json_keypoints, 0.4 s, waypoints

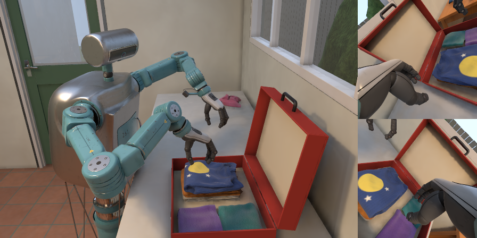R 472 -152 222, 0 0 -100, 89 45 0, 41, tips 15 19 124, 21 75 125, 4 75 125. L 485 173 223, 0 0 -100, -94 33 0, 41, tips 15 -19 125, 21 -75 125, 4 -75 126. Base. Camera 637 -1035 749, -24 89 -38, 97 24 -5
{"right": {"points": [471.8, -152.1, 342.1, 444.5, -165.6, 222.0, 499.4, -138.2, 222.2], "thumb": [15.1, 18.7, 124.2], "index": [21.3, 75.3, 125.4], "middle": [3.8, 74.9, 125.2]}, "left": {"points": [484.3, 172.8, 342.6, 455.7, 182.8, 222.6, 513.3, 162.4, 222.7], "thumb": [15.4, -18.5, 124.6], "index": [21.2, -74.7, 125.4], "middle": [3.7, -74.6, 125.6]}, "base": [0.0, 0.0, 0.000]}

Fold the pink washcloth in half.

{"right": {"points": [471.5, -151.5, 342.3, 444.1, -165.2, 222.2, 499.2, -137.7, 222.3], "thumb": [15.3, 19.2, 124.2], "index": [21.2, 74.9, 125.4], "middle": [3.9, 74.7, 125.2]}, "left": {"points": [483.9, 173.1, 342.5, 455.3, 183.1, 222.4, 512.9, 162.7, 222.6], "thumb": [15.6, -18.5, 124.7], "index": [21.2, -74.8, 125.3], "middle": [3.7, -74.4, 125.5]}, "base": [-21.8, 113.5, 0.048]}
